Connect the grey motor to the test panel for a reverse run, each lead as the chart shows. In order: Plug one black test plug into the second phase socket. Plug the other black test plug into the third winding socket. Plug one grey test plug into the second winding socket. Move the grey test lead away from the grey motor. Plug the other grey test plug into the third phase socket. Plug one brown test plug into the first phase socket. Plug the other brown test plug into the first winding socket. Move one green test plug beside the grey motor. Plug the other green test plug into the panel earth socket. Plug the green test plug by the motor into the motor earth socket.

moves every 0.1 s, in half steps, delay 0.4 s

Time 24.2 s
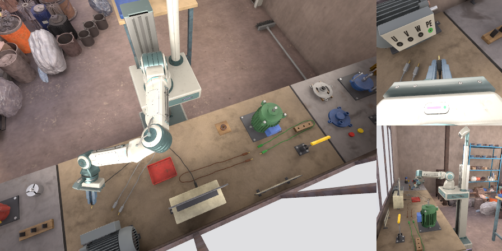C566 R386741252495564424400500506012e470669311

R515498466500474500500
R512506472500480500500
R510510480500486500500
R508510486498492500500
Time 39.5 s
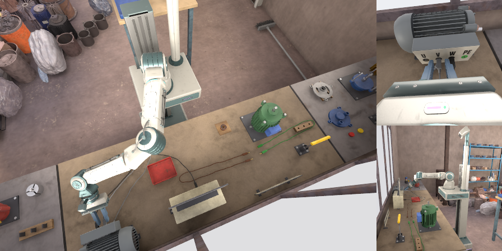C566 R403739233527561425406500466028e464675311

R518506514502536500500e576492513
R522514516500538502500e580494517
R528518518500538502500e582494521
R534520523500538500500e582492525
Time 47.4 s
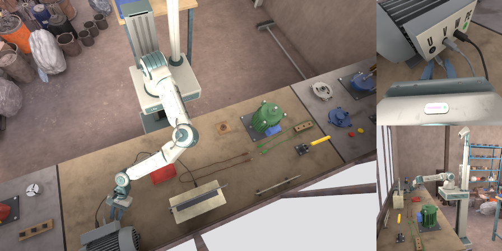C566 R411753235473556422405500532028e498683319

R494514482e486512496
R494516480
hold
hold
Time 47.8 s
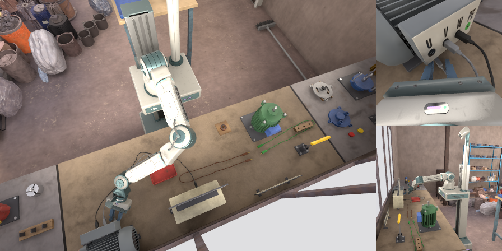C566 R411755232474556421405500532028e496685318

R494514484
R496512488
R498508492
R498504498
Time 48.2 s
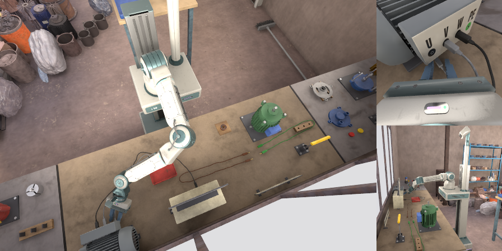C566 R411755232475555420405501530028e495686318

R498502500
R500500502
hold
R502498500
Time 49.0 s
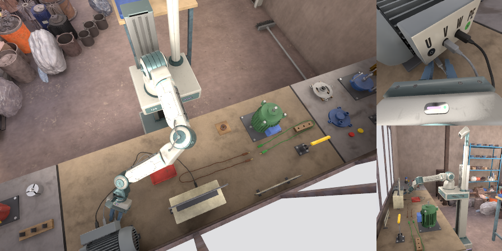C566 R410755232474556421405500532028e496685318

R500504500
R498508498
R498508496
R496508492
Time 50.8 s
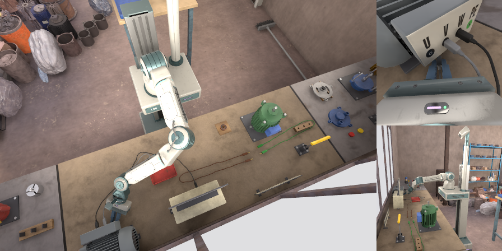C566 R410757230473556422405500532012e494686318

R504496510
R508492520
R510488532502500500500
R515478542504498498500e530480510
R517468548506496498500
R523456548506494498500
R531450544504492498500
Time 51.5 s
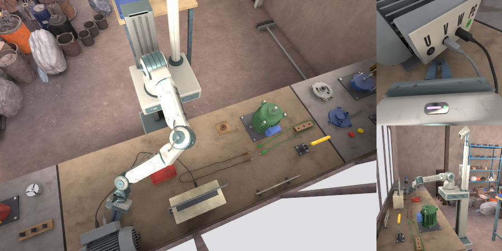C566 R410756232473556422405500532012e496686319

R551450543502490500500
R569456545502492500500e565466537
R589466547500492500500
R599472551500494500500
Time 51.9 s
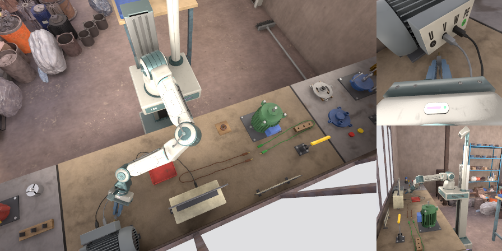C566 R414750241476559423405500530012e502680321

R601476551500492500500e583472567
R601476552500490500500e581476573
R601478552498486500500e575478575
R603476552498484500500e567472577
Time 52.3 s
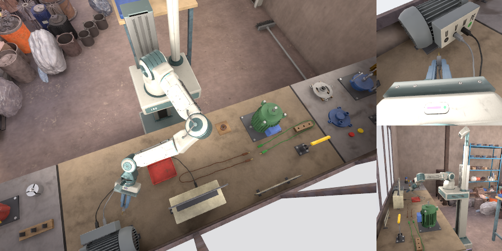C566 R427741250481560422403500524012e514672328

R603476552498480500500e561478579
R605476552498476500500e557478581
R607476552498472500500e547480579
R607476552498470500500e541482579
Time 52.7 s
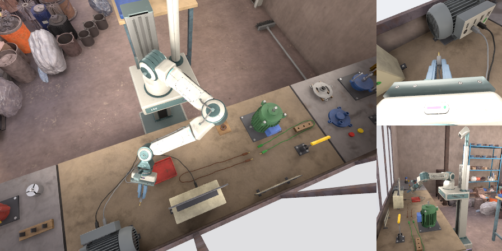C566 R448736261486559421402500518012e530666342

R605478550498466500500e539484577
R601476546498464500500e527488566
R587480535498462498500e519490544
R570488521498466498500e510494522
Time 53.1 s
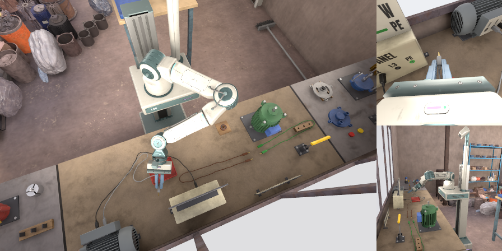C566 R469731271498558418400500502012e542662358

R544492505498474498500e500502500
R524498496500484500500
R508498496500492500500
R502498496
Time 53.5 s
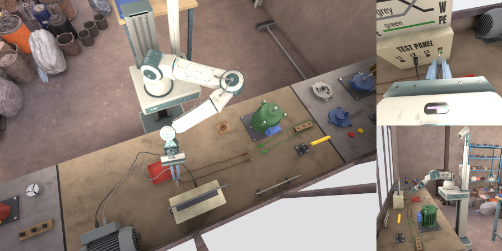C566 R490727281518557420403500478012e548659372

hold
hold
hold
R498504500
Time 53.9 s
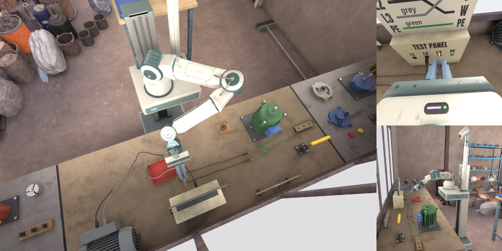C566 R496726281529556422406500465012e548659372

R500518500e500518500
R500536500e500536502
R502550500e500550502
R500550500e500552500
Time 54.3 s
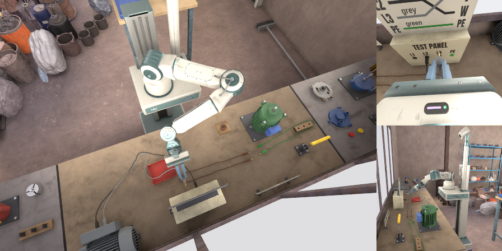C566 R496726281529556422406500465012e548660371

R498546500e500548500
R498536500e500538500
hold
R500504500
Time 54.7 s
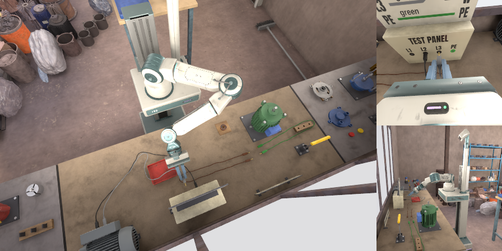C566 R496734281529556422406500465012e548666371

hold
hold
hold
hold
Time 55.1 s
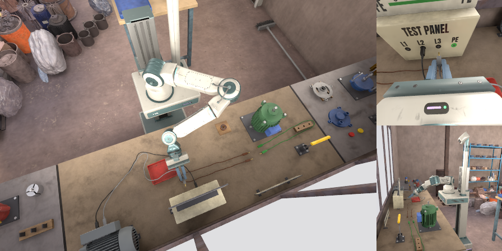C566 R496739281529556422406500465012e548673371

R500500498
R502502494
R504504490
R506506488
R504504490
R504502492
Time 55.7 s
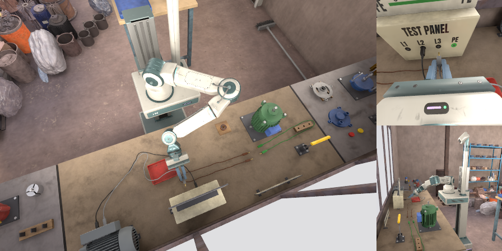C566 R496740281529556422406500465012e548673371

hold
hold
R500500500
hold
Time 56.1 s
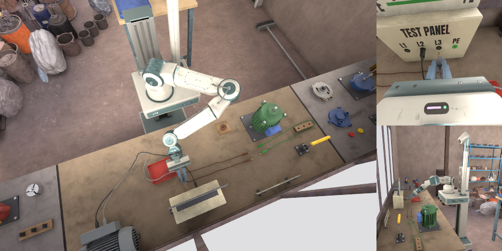C566 R497740279529556422406500465012e548674371

hold
R500502494
R502504490500498500500
R502504488
R504502488
R504500488
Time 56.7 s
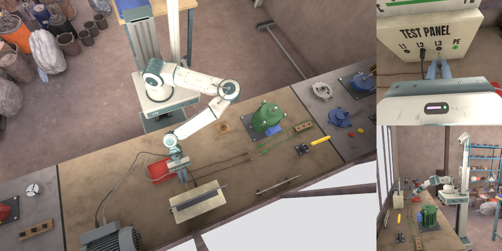C566 R497741278529556422406500465012e547673370

R506500486e498502496
R506500482e498506496
R506500480e496504494
R508500478e496502494
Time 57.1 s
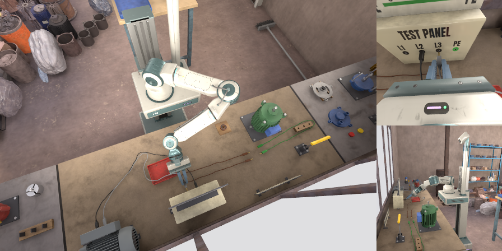C566 R498741276530556423407500464012e547674369

R508500478e496500492
R508500478e498502494
R510500476
R508500480
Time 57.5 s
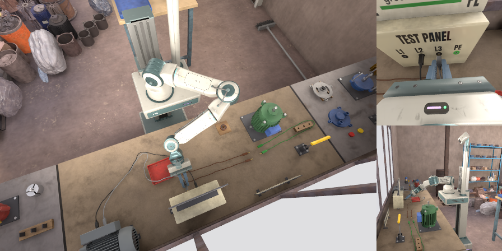C566 R499741272530556423407500464012e547674368

hold
hold
R506500486
R504500492
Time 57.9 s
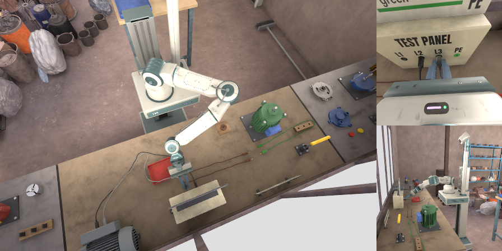C566 R500741271529557423407500464012e546674367

R502500496
R500500500
R500500502
hold
R500500500
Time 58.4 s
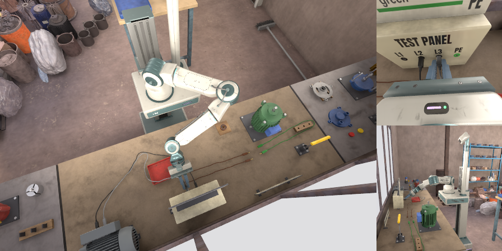C566 R500741271529557423407500464012e546673367

hold
hold
R502500500500500500516
hold
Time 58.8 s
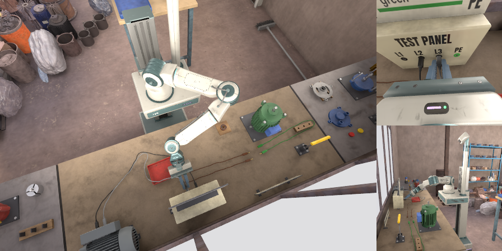C566 R500741271529556423407500464012e546674367

hold
hold
R498496504500498500500
R496488510500496500500
R502476518500490500500e496488500
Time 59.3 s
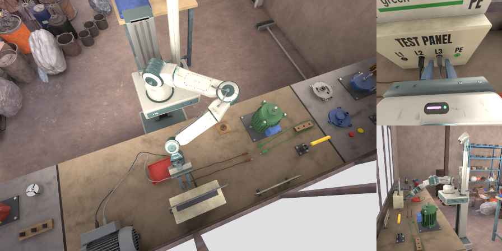C566 R500741271529556423407500464028e546674368

R514462528500480500500e500480506
R533456539502472500500e502472514
R557454541502466500500e504468524
R575466541504462502500e508474532
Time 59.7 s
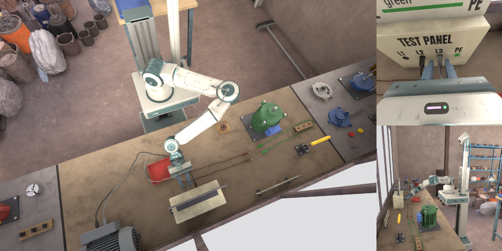C566 R500740272531556423407500463028e546673368

R587476541502460502500e509478538
R591484543502460502500e509486538
R593490545502460500500e509492536
R593494545502460500500e509494534
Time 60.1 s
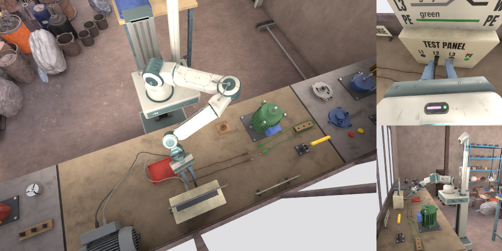C566 R508731280545557431417500445028e547668371

R593500545502460502500e508498532
R591502545502460502500e508502530
R591504545502460502500e510504532
R589508545502460502500e508508526
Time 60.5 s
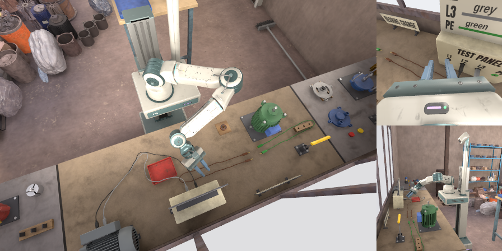C566 R526728288561558447435500424028e549665378

R589512545502460502500e508510524
R589516547502460502500e508516522
R587518545500460502500e508518520
R585522547500460502500e508518520
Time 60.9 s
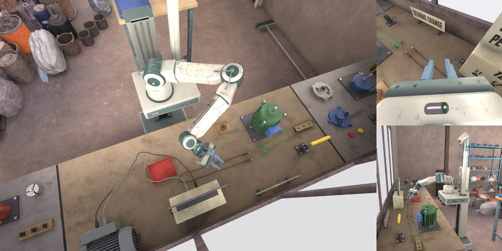C566 R545729297572560466458500409028e550665385

R585526545500460502500e506522512
R581532543502460502500e506528506
R577538541500460502500e506534502
R565544537500464502500e504538494
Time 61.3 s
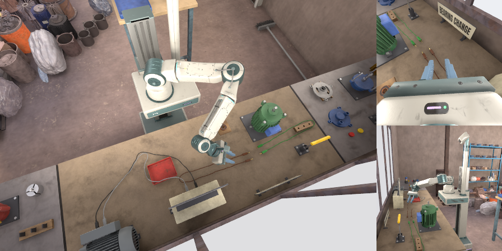C566 R563732307578562488485500401028e552668390

R554550533500466502500e502534488
R536546523500472502500e498516480
R520532512500480502500e496502478
R508516504500490500500e496496482
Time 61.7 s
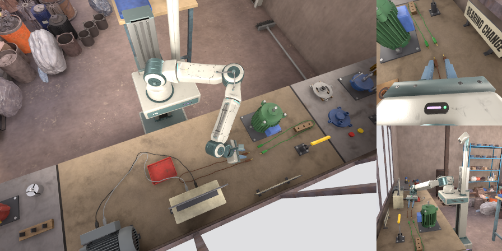C566 R579739315577563510513500401028e553673392

R502506502500496500500e498496492
R500502500
hold
hold
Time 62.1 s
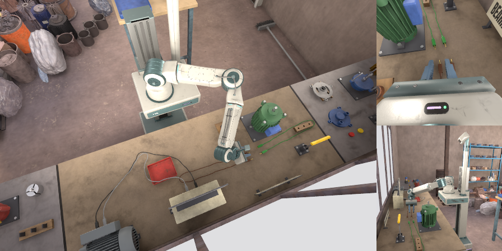C566 R586747320573564523530500405028e553677389

hold
R500506500500500500489
R500514500
R502526500
R502532498
R500532498e500522494
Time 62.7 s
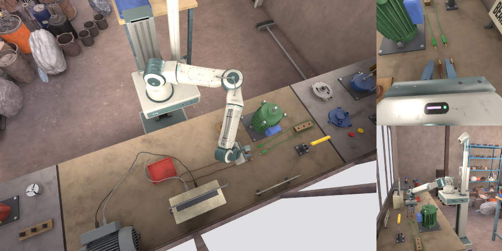C566 R586747320573564524531500405028e553677388

R500526500e500520496
R500518502e502518502
R500508500e500506498
Re500500500
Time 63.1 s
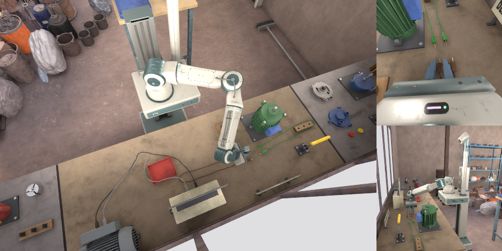C566 R587752320573564524531500405017e553679387

R498504500
hold
R500502500
hold
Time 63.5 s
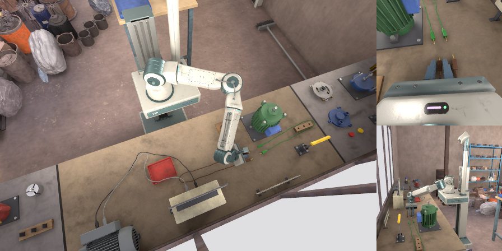C566 R587755320573564524531500405017e553682386

R500500500500500500483
hold
hold
hold
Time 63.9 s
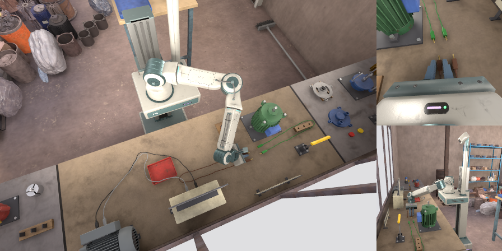C566 R587756319573564524531500405017e553682386

R498494500
R498484498500504500500
R496470496500510500500
R492458494500518500500e502470520
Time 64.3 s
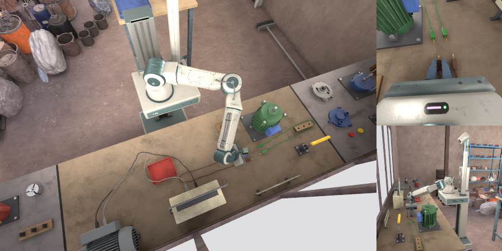C566 R587756319573564524531500405012e553682386

R484460490500526500500e502468526
R480470486500532500500e502468530
R474482482500538500500e502472532
R468488480500540500500e502478532
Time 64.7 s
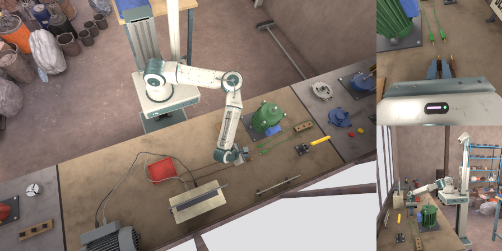C566 R586752319574564520526500404012e553680387

R460492477498542500500e500482526
R454492473498542500500e500480526
R448492471500542500500e500482522
R442490469500542500500e498482516
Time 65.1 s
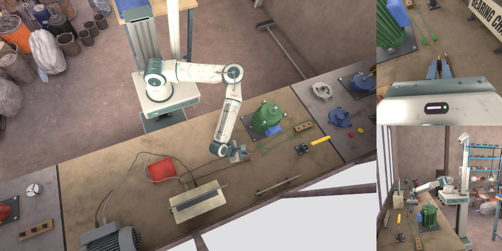C566 R582747316577564503503500400012e553673393

R436490467500542500500e498482512
R432488467500542500500e498482512
R429488465500542500500e498484508
R425488463500542500500e496484500
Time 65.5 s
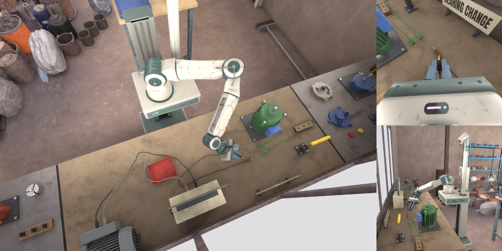C566 R572745311574564480475500403012e553670398

R419488463500542502500e496486498
R415488463500542502500e496488494
R411486461500542500500e496488488
R409484459498542500500e494488482
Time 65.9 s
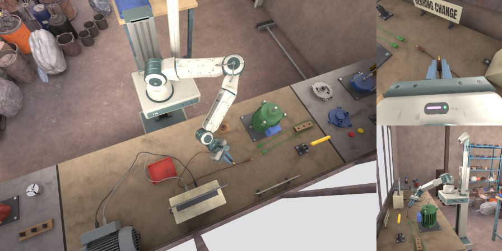C566 R558743304566564460448500415012e553666400

R407486459500540500500e496486480
R409486461500540500500e494488476
R421492463500536500500e494494474
R440498467500530502500e496500480
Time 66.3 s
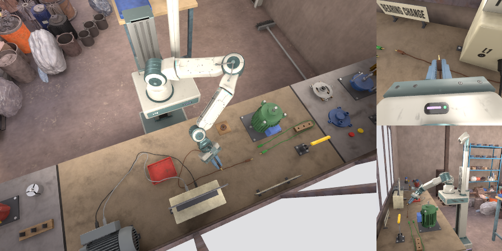C566 R541740296551564443425500434012e552663398

R466504473500522502500e500506490
R488508478500514500500e502508494
R500510484500510500500e500504496
R502508488
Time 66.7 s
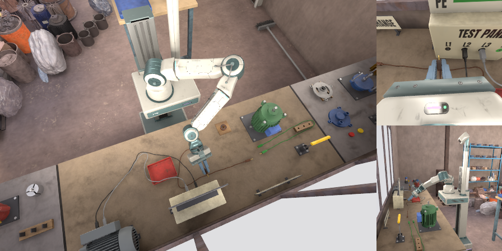C566 R524738288535564431411500455012e551661393

R502504494
R500502498500502500500
hold
hold
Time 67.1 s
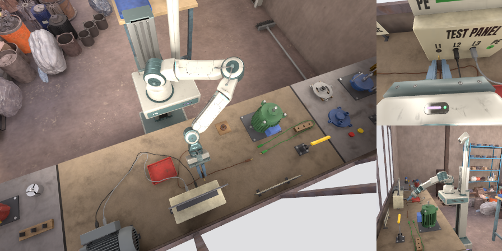C566 R522740284528564428407500464012e551662391

hold
hold
R502502496
R504502492
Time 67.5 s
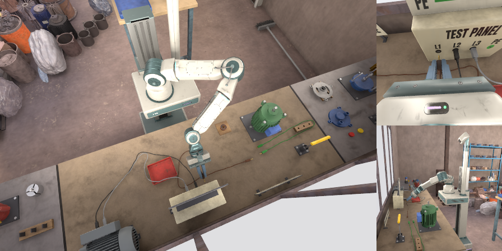C566 R522740284527564428406500465012e551662391

R504504490
R504502490
R504500488
R506500486
R506500482
R506500480
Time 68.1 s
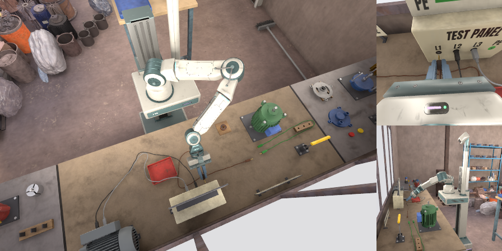C566 R522741283527564428406500465012e551662390

R508500478
R510500476
R510500476
R510500474
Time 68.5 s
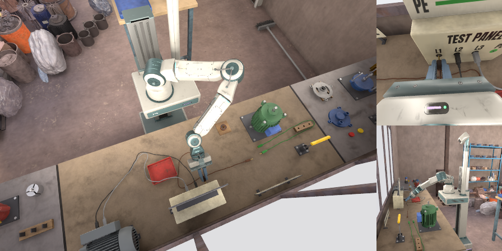C566 R523741280527564428406500465012e550662388

R510500476
hold
hold
R506500488e504518500
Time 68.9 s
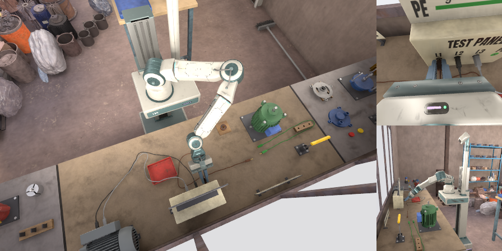C566 R524741278526565429406500465012e550661386

R504500492e506518504
R502500498e506512508
R500500500e504508506
R500500502e502508504
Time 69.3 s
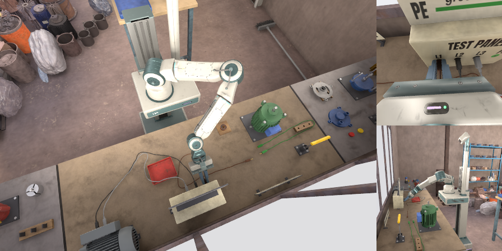C566 R524741277526565429406500465012e549661385

Re502506504
R500500502498500500500
hold
hold
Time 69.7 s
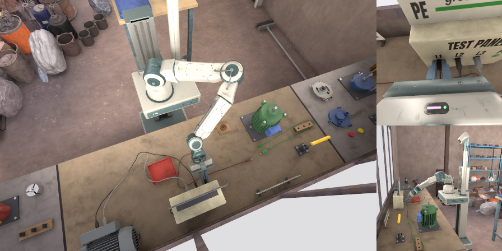C566 R524741277527565429406500465012e550662386

R502500502500500500516
hold
hold
hold
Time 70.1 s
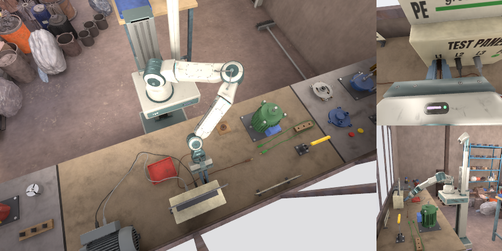C566 R524741277527564428406500465012e550664387

R498496502500498500500
R496488508500496500500
R498480520500488500500
R503476534500480500500
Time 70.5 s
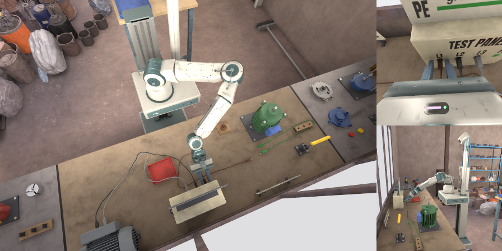C566 R525741277527564428406500465028e550664387

R517480544500472500500
R533490551500468500500
R549500549500462500500e506502518
R559506545500460500500e506510512
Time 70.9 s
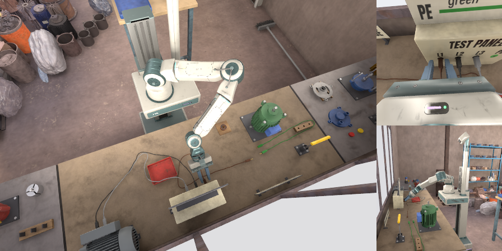C566 R524738280531564429408500460028e550662388

R563508541500460500500e502512504
R565510539500460498500e504506506
R565510537500460498500e504510502
R568510533500460500500e504512502
